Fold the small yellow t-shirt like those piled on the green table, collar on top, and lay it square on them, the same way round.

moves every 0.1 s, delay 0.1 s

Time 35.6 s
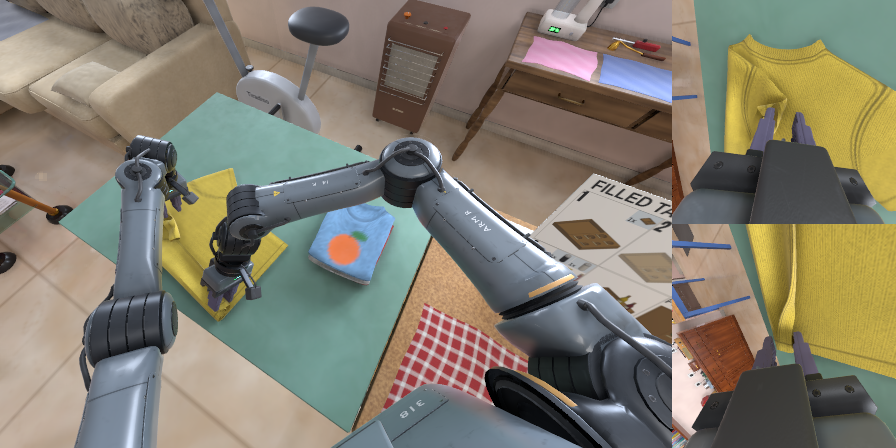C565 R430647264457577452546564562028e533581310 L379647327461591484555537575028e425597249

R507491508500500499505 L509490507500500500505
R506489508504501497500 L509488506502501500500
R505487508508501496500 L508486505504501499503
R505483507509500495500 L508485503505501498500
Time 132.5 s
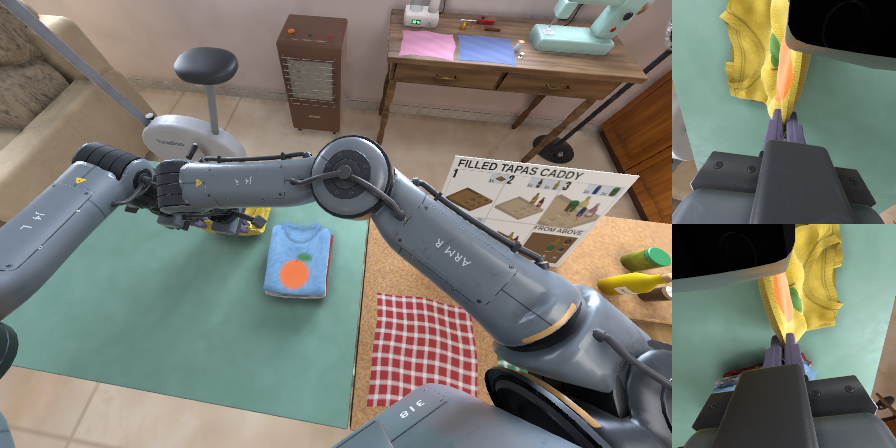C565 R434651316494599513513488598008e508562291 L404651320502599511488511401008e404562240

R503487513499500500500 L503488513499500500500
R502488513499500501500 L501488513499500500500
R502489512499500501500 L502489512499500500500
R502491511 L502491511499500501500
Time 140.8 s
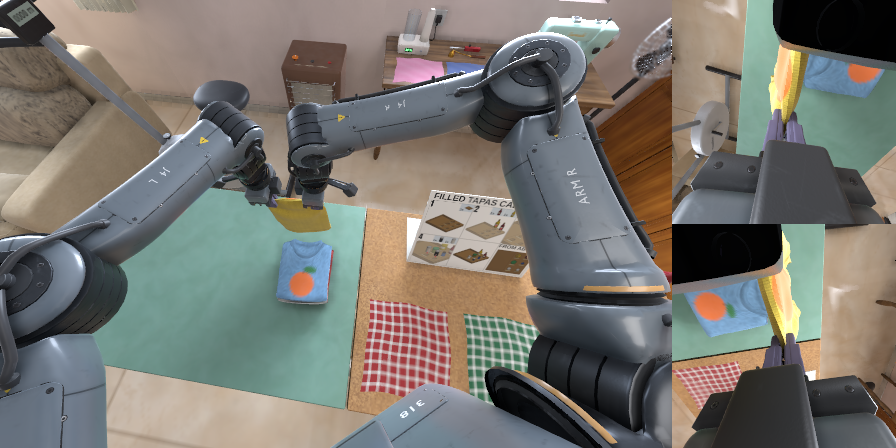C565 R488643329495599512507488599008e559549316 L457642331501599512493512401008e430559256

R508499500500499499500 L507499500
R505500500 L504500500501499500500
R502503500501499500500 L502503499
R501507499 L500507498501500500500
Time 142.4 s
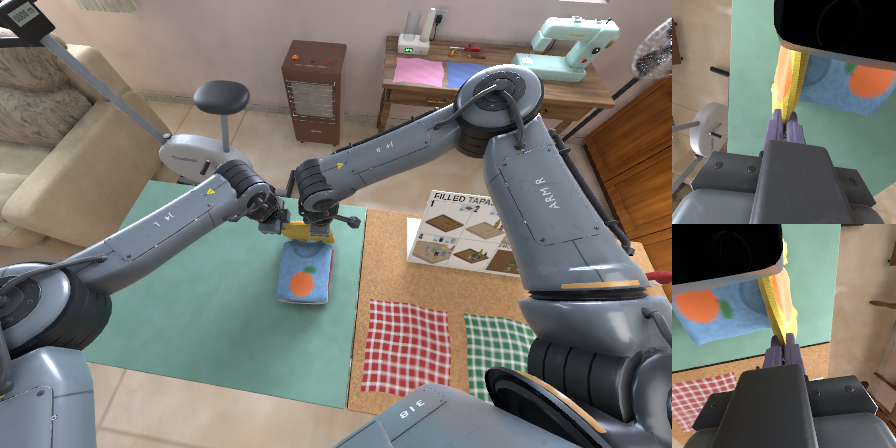C565 R490662320496598520506480598008e557558317 L459662322501598521495521402008e419569251

R500509487503500499500 L500509487503500500500
R500508488503501499500 L499508488503500500500
R499508489 L499508488502500499500
R499508489502500500500 L500508488502500499500
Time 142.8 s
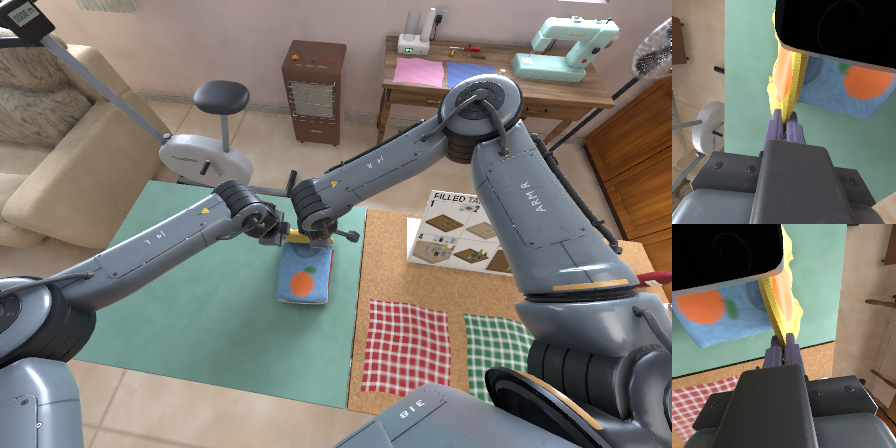C565 R490666314497597525507475597008e552560317 L459666316501597525495525403008e413571248

R500507489503500500500 L499507490503500500500
R500506489503500500500 L499506490503500500500
R500505490 L499506490502500500500
R500505490502500500500 L500506490502500500500
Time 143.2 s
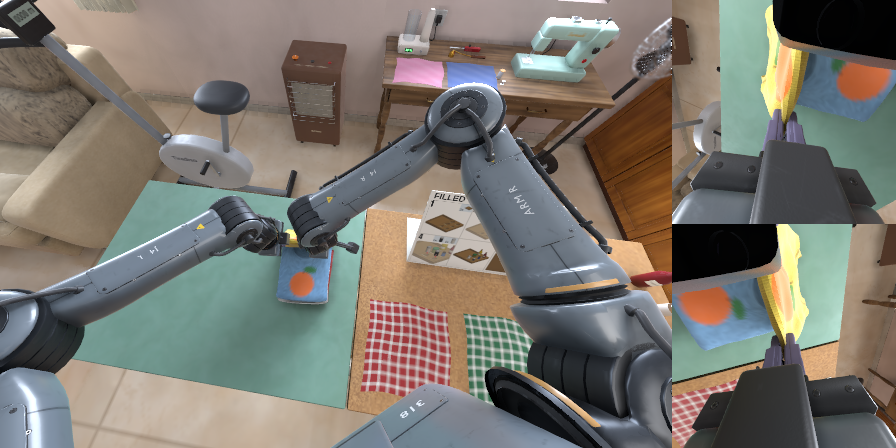C565 R490669309496596528507472596008e549563316 L458669311502596528495528404008e409573244

R500505491502500500500 L500505491502500500500
R499504492502500500500 L500504492
R499502495 L499502496501500500500
R500501499 L500501499
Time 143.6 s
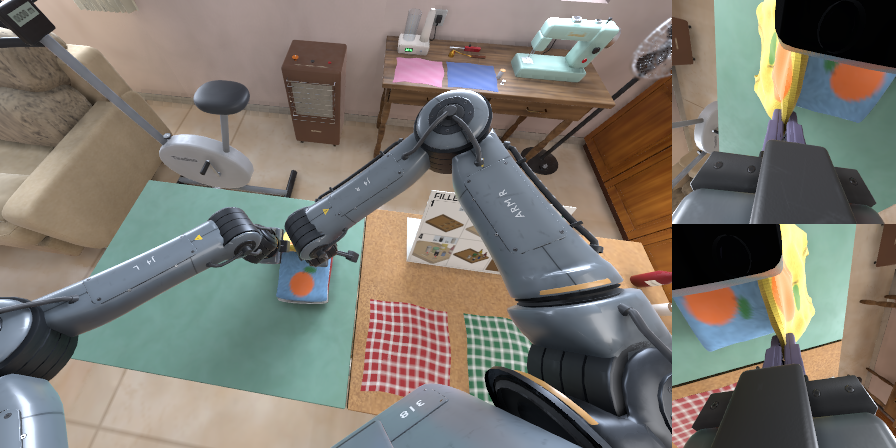C565 R490671305496595531507469595007e545565315 L458671307502595530495530405008e406575242

hold
hold
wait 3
R500502498501500500500 L499502498501500500500
R500504495 L499504495
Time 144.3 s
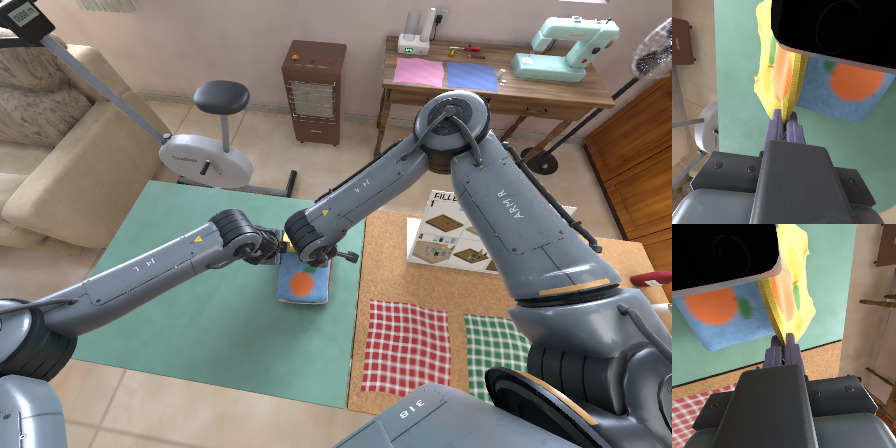C565 R490671305496595531507469595007e545565315 L458671307502595531495531405008e406575242

R500505493501500499500 L499506493501500500500e496500497
R500506493502500499500 L500506493502500500500
R499506492502500500500 L500505493
R499507491502500500500e488504496 L499507491502499500500
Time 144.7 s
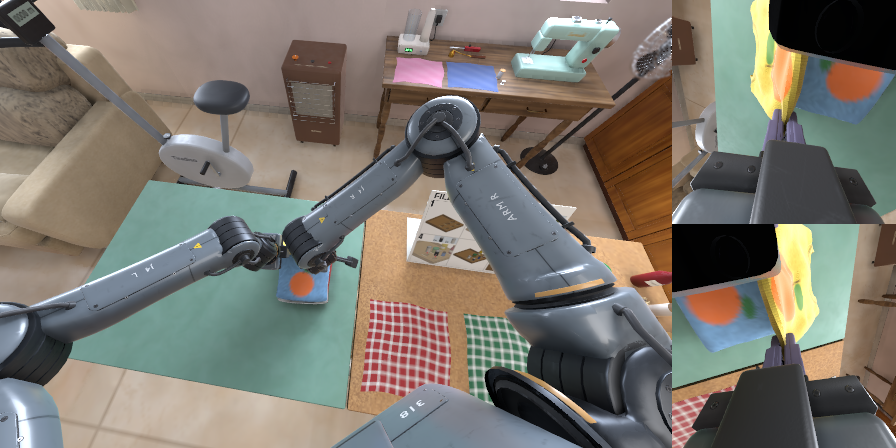C565 R490673303497594533507467594007e542567314 L458673305502594533495533406008e404575241

R500508491502500500500e487502495 L499508490
R500508490502500500500e488505496 L500508490502500499500
R500508490502500500500 L500508490503500499500
R499509489502500500500 L499509489503500500500
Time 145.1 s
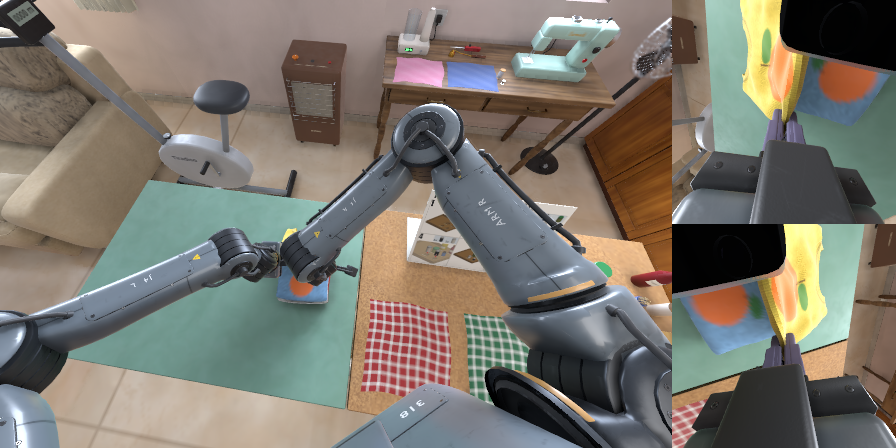C565 R489676299497593536507465593007e537569312 L458676300502594535495535407008e402577238

R499509489503500499500 L499509488502500500500
R500508488503500499500 L499509488502500500500
R499508488502500500500 L499509488503500500500
R500509487502500500500 L500509488503500500500
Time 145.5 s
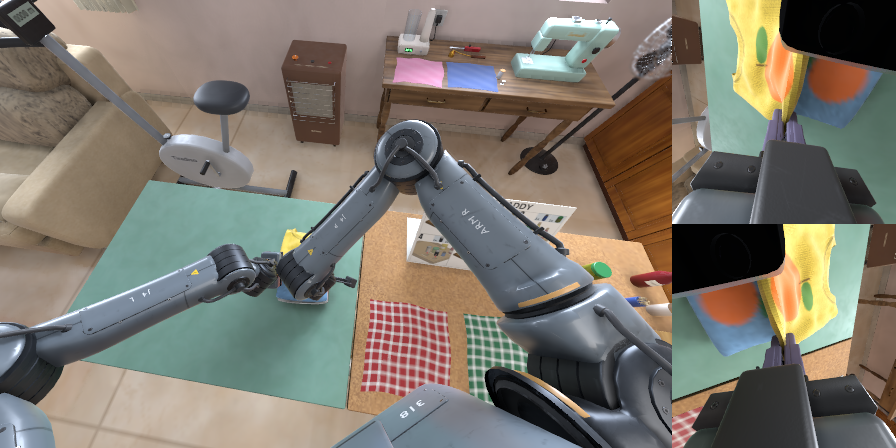C565 R489681294497592539506461592007e531573309 L458681295502592538495538408008e399581235

R500509487503500500500 L499509487503500500500
R499509487503500500500e479504486 L499509487503500500500
R499509487503500500500e476498485 L499508487503500500500
R499508488503501500500e478503483 L499508487503500500500
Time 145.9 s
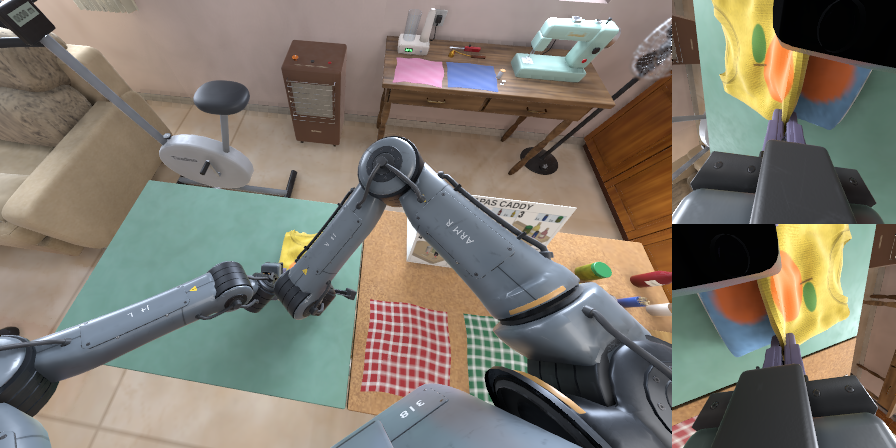C565 R489685288497590543506458590007e524576305 L457685290502591542496543410008e396584231

R500508488503501499500 L500508488503500499500
R500508488503500499500 L500508488503500499500
R499507488502500500500 L499507489503500500500
R500506490502500500500 L499506490
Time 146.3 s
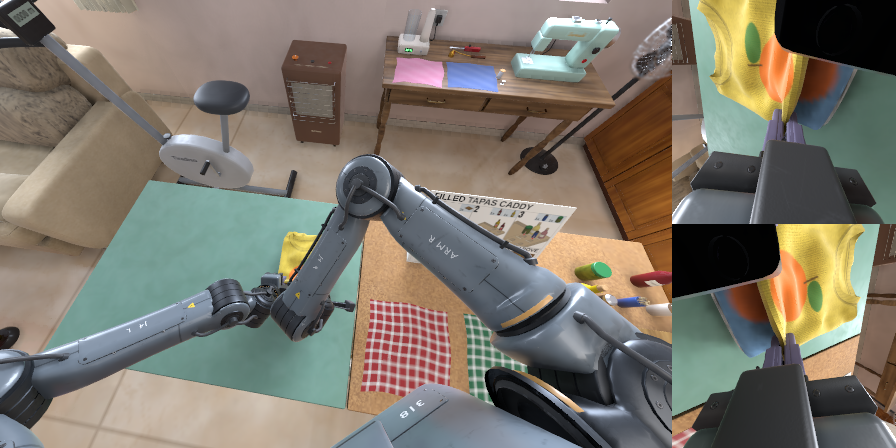C565 R488688283498588547507453588007e516579299 L457688284503589546496546412008e394587226

R500505491502500500500 L500505491502500500500
R500505492502500500500 L500505492502500500500
R500504492 L499505493e498501497
R500503494501500500500 L500504494501500500500e498500498
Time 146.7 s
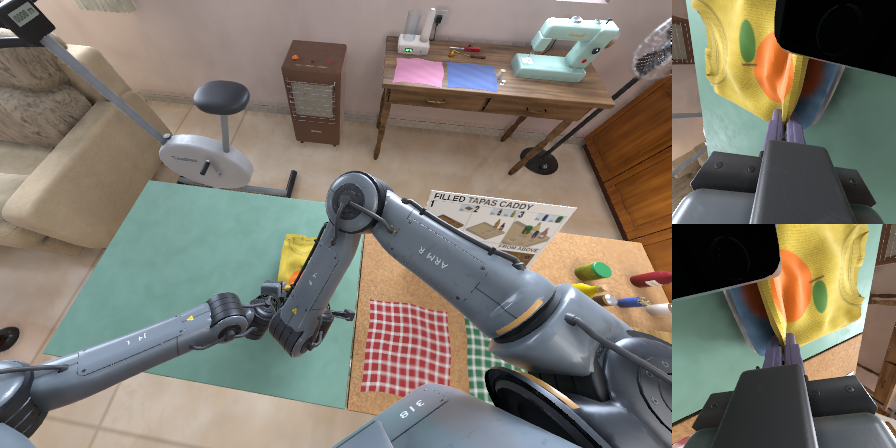C565 R488691278498587549507451587007e512583294 L457691280502587549496549413008e392589223

R499503496 L500503495
R500503495 L500503495501500500500
L500501497
hold
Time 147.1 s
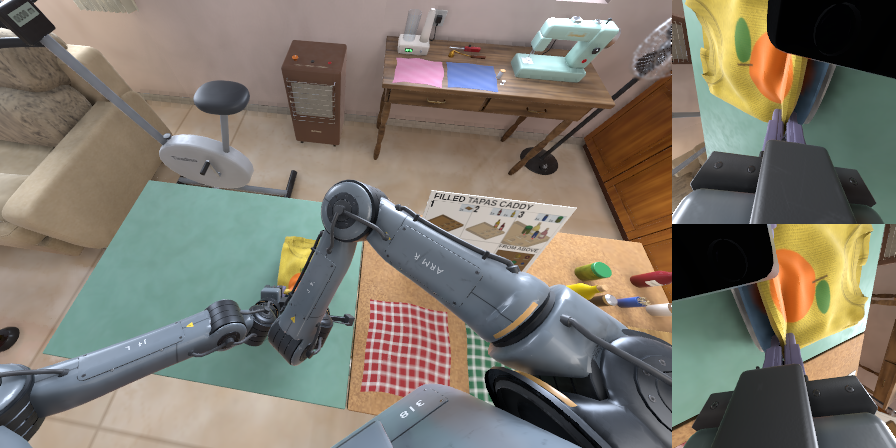C565 R488692276498587550507450586007e510585292 L457692278502587550496550414008e391590222

hold
hold
hold
R500501498 L500501499
R499502497 L500502498
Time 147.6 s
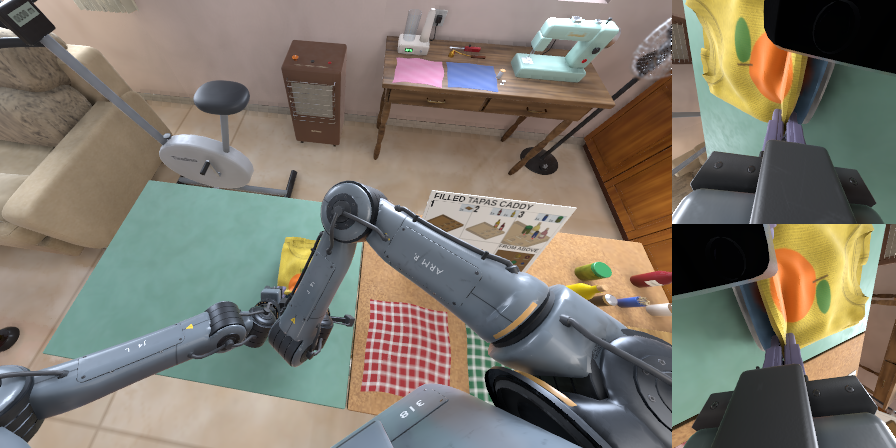C565 R488692276498587550507450587007e510585292 L457692277502586550496550414008e391590222

R499502497 L500502497
R500502497501500500500 L500501497
hold
R500501498500500500528 L500501498500501500528e498504495
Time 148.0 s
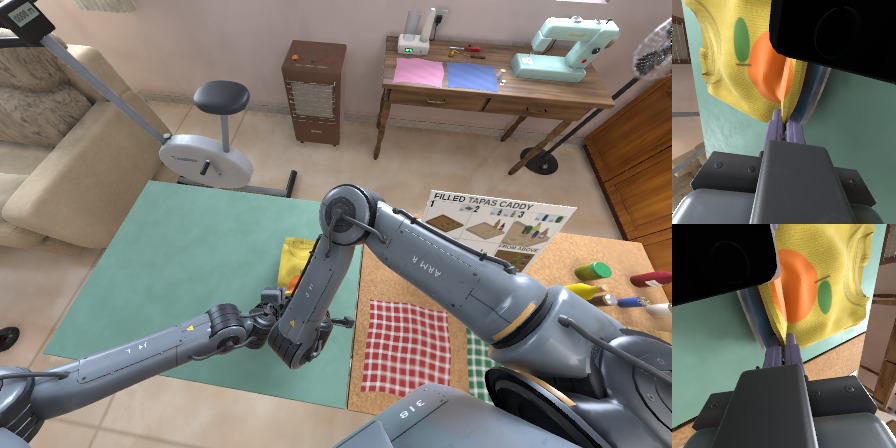C565 R488693275498586551507450586007e509586291 L457693276502586550496550414008e391590221

Le498505494
L500500499
R500500499
hold
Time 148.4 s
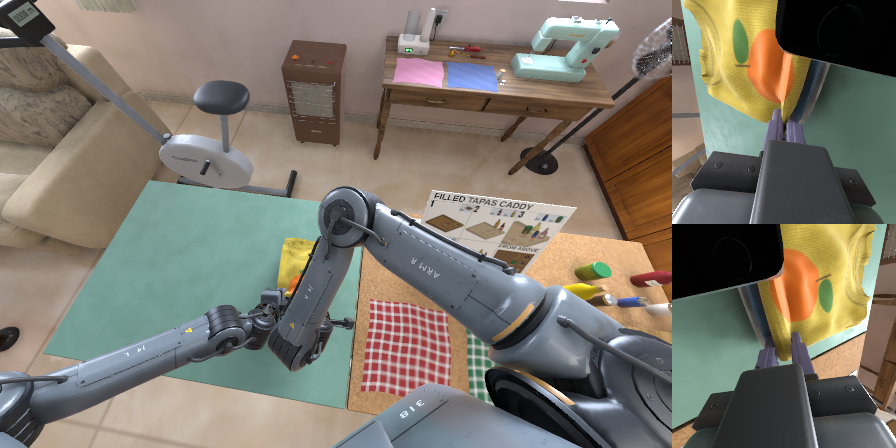C565 R488693274498586551507450586029e509586290 L457693276503586550495550414008e391591220

hold
hold
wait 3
R500499500 L500499500
hold
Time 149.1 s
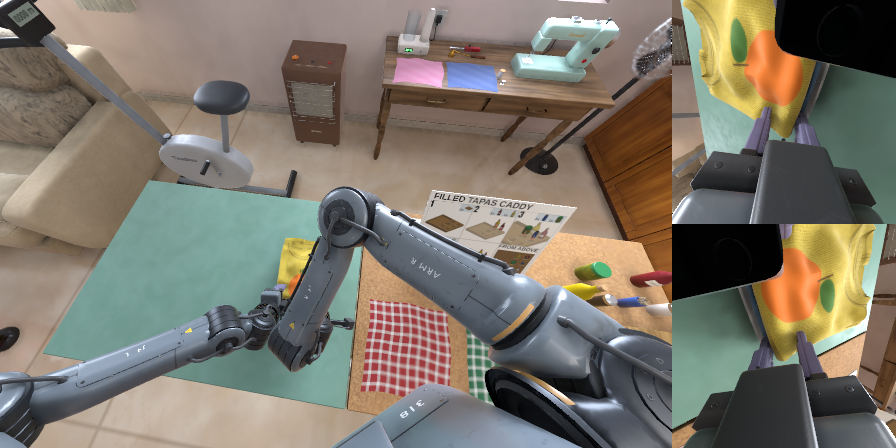C565 R488693274498586551507450586035e509586290 L457693276503586550495550414036e391591220

R500499500 L500498500
R500498501 L500498500
R500498501 L500498500
R500498500 L500498500
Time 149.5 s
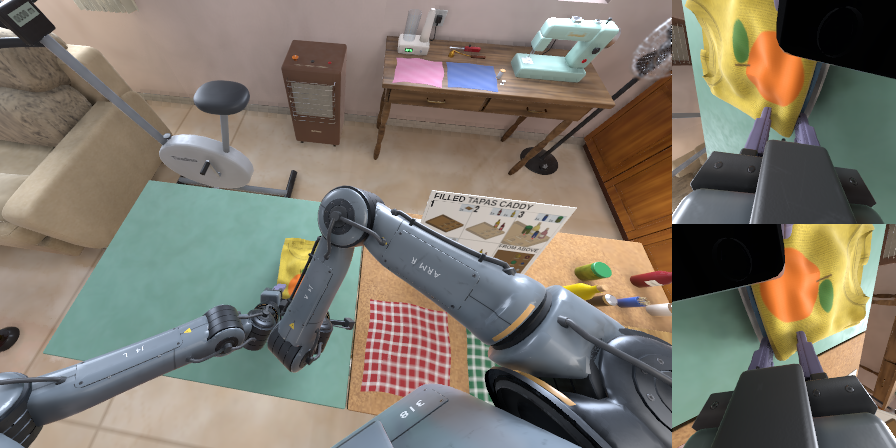C565 R488693274498586551507450586035e509586291 L457693276503586550495550414036e390591220

R500498499 L500498500
R500496499499500500500 L500497499499500500500
R500495498498500500500 L500495498498500500500
R500493497498500500500 L500493497497500500500
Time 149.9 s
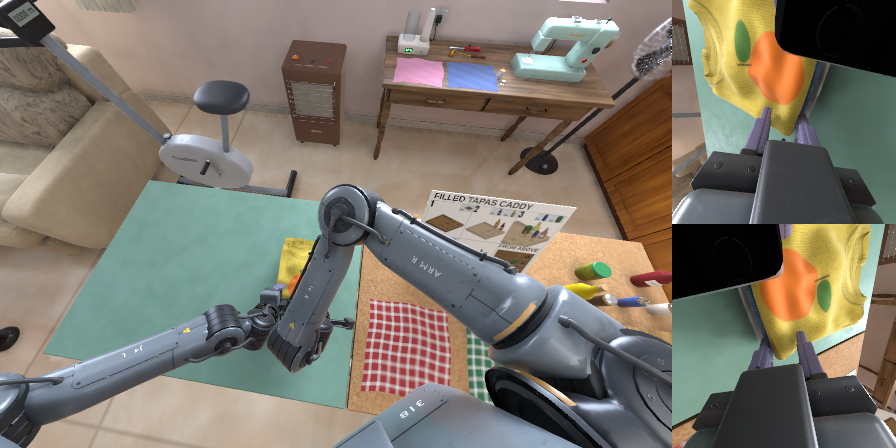C565 R488691274498587550507450586035e509585291 L457691276503587550495550413036e390590220

R499491495498500500500 L499491496
R499490494498500500500e497486501 L499489495498499500500
R499489494497500500500e496483499 L500489494497499500500
R500488496e498484502 L500488496497500500500
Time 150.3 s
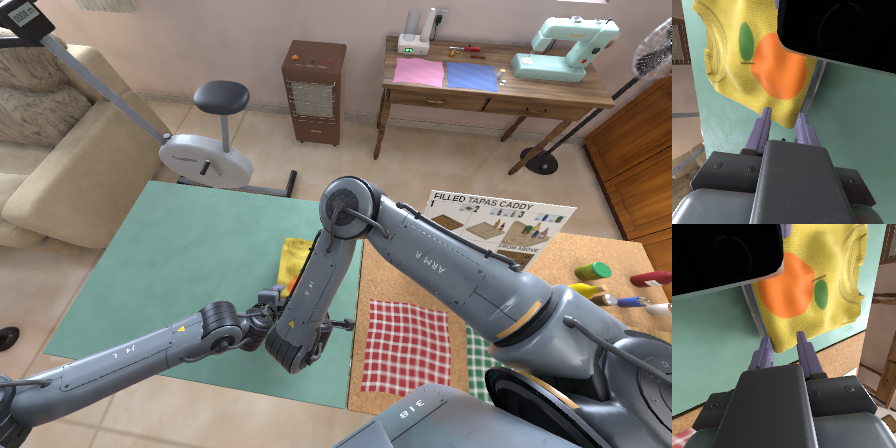C565 R488688272498588547507453588035e509581292 L457687274503588547496547412036e389588220

R501487497498500500500e500484503 L500488496497501500500
R501487497496500500500e505483508 L499488496496500501500
R501487498494500500500 L499486498494500501500
R502486499493500501500 L499485499493500500500
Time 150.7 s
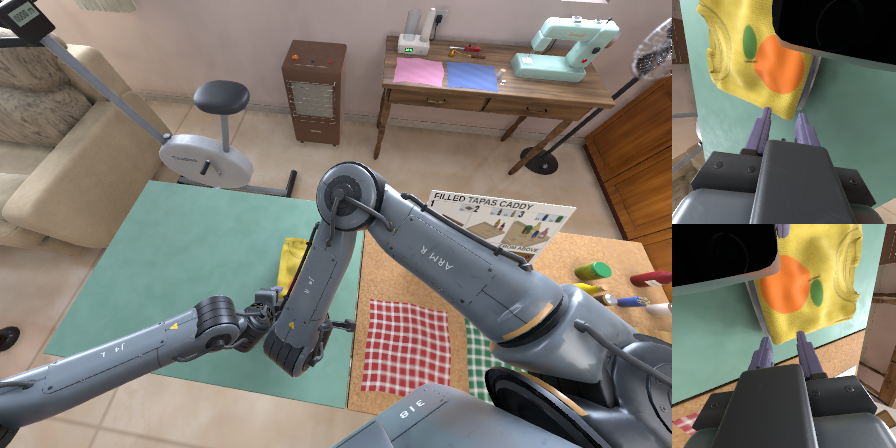C565 R488682270498590543507457590035e509574294 L457682272502591542495542409036e389584221

R503485498493499500500e513479513 L497485499493500500500e501492504
R503483498493499500500e510472508 L496484498493500501500e503483509
R504482498493500500500e514475510 L495483499493500501500
R504482499493500500500 L495481501493500500500
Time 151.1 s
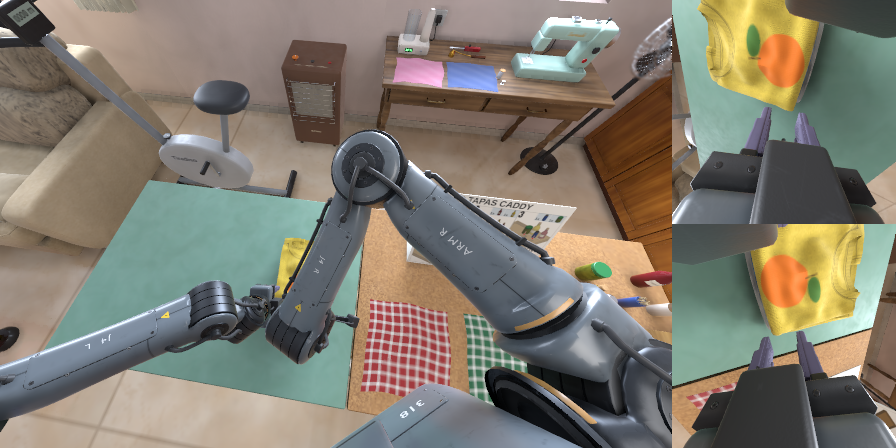C565 R489675269497594533506467594035e515565299 L455675271502595532495532406036e390578224

R504483499494500500500 L496482500494500500500
R503489499496500501500 L497489499496500501500
hold
R500500500
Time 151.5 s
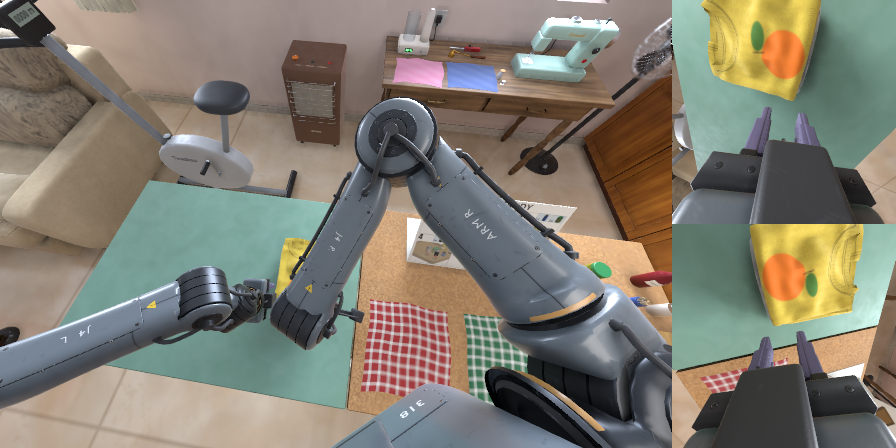C565 R491668269496597525506475597035e522559304 L453668271501597524495524403036e391571226

hold
hold
hold
R506498504500501500504 L496498499500500499504
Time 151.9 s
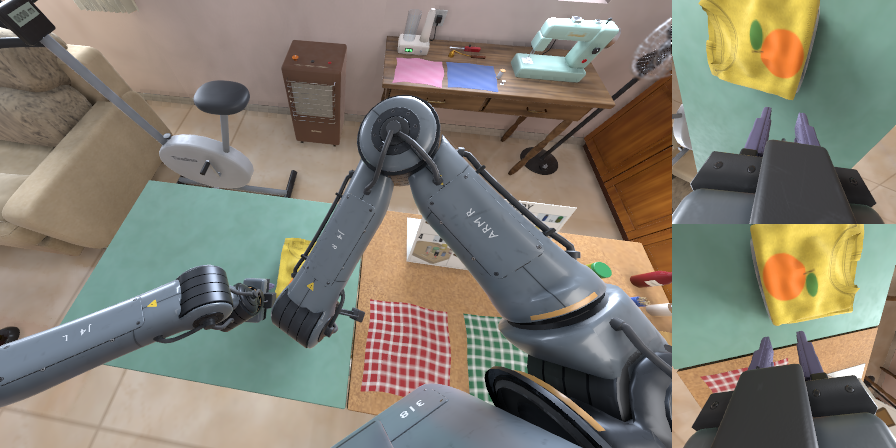C565 R491668269496597525506476597035e523559304 L454668271501597524495524403036e391571226

R512496508499503500510 L490496498499500499510
R516494510499504500500 L486494498499500500500
R519493512499504500517 L484493498499500501517
R521492513498505500500 L482492496498500500500
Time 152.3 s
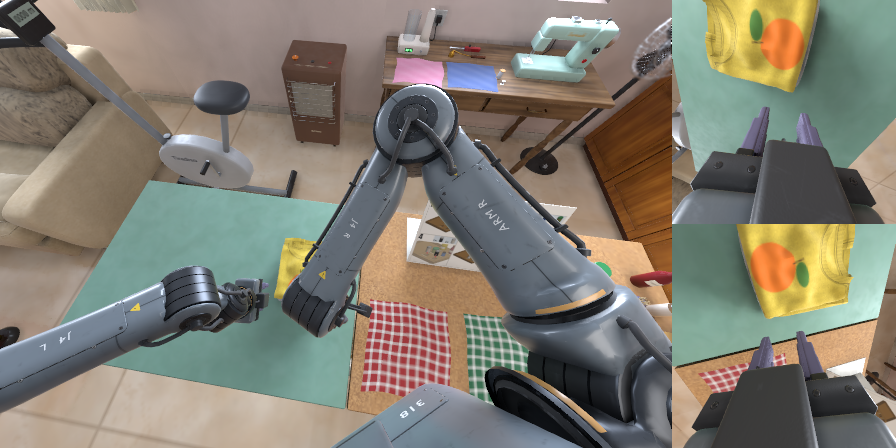C565 R497666272497597524510477597041e528557307 L449666270502597523495523403049e389570222

R523492514498505499513e529489512 L480491495498500500508
R525491515498506500500e533488511 L478491495
R527490516498506500508e538489511 L477490495498500500508
R528490517498506500500 L477490495
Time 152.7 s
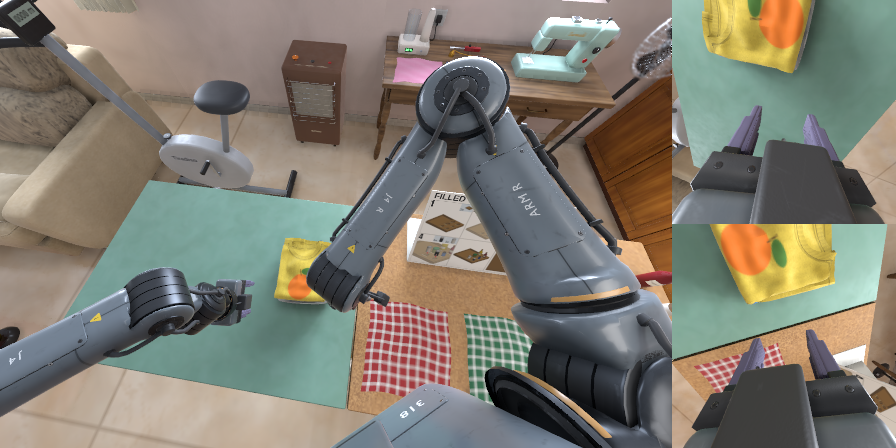C565 R507662279499598521519480596067e541553312 L440662268501598521495521402068e384567214

R527490517498507500508 L477490496498500500508
R527490517498506500500 L477491494498500500500
R527490517498506500507 L477490495498500500507e495491483
R525491515498506499500 L478491495498500500500
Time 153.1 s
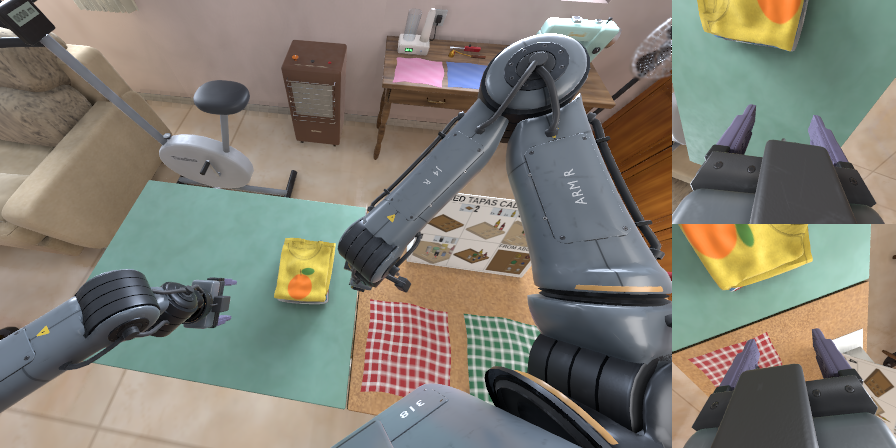C565 R520657287500598518528483594083e561549316 L429657266502598518495518402083e380564205

R523492514498505499506 L479491496498500500506
R521492514498505500500e537494495 L481492496
R520493512499505500504 L483492497499499501504
R518494511499504500500 L486494497
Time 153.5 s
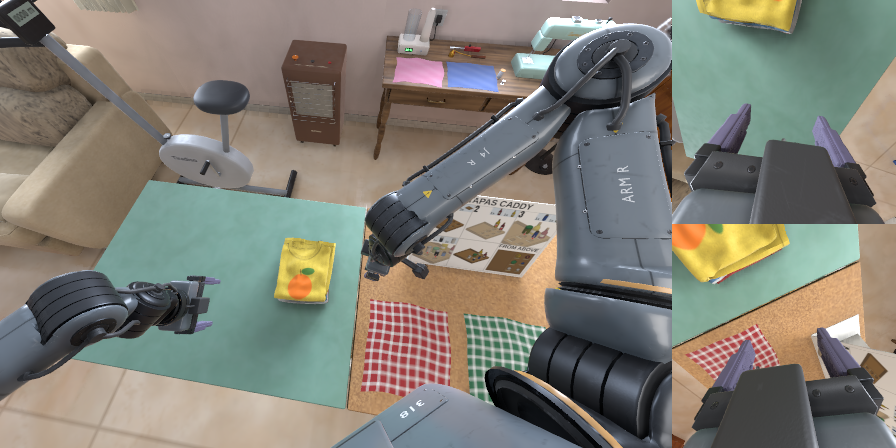C565 R530653293502599515536486592094e580546315 L420653264502599516495516401094e378561198

R514495509499503500500 L488495497499500500500
R508497505
L498499500
L499500500
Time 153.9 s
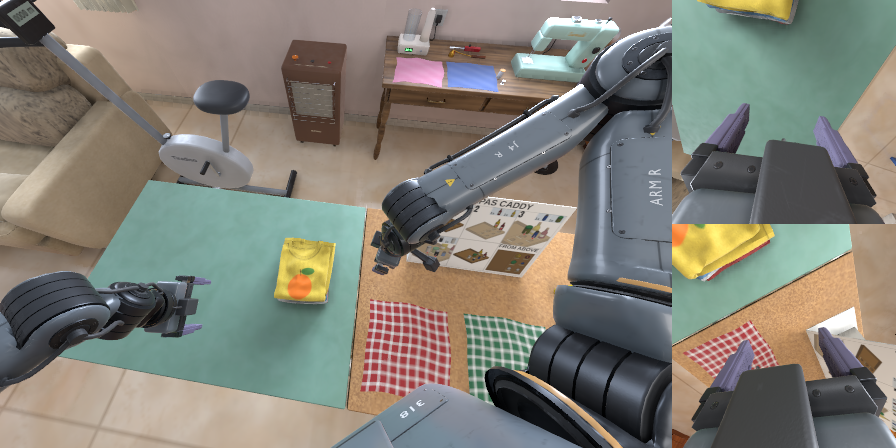C565 R535652296502599514539487591094e590546313 L416652263502599514495514401094e378560194

hold
hold
hold
hold
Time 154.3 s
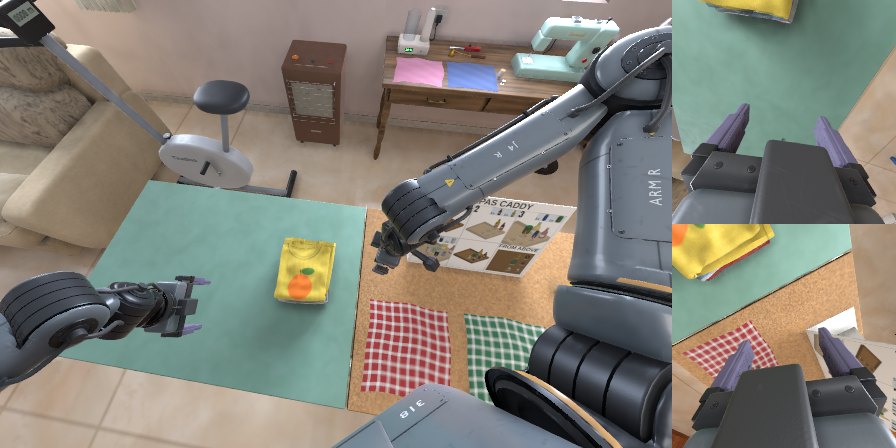C565 R535652296502599514539486591094e590546313 L416652263501599514495514401094e378560194

hold
hold
hold
hold
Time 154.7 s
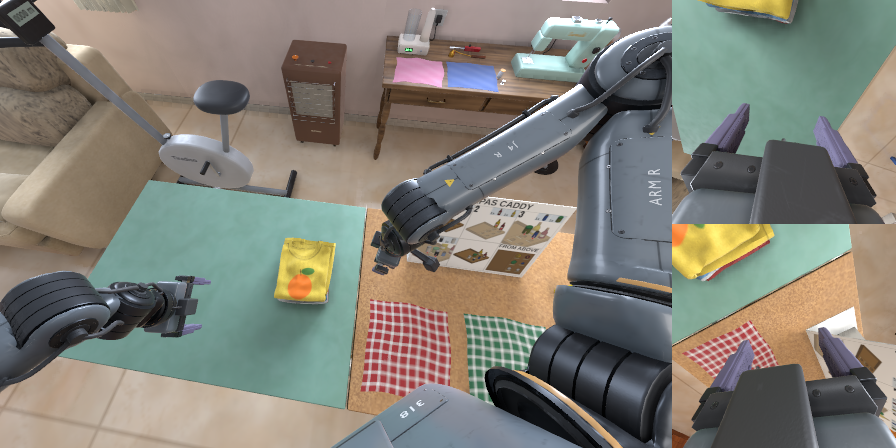C565 R535652296502599514539486591094e590546313 L416652263501599514495514401094e378560194

done
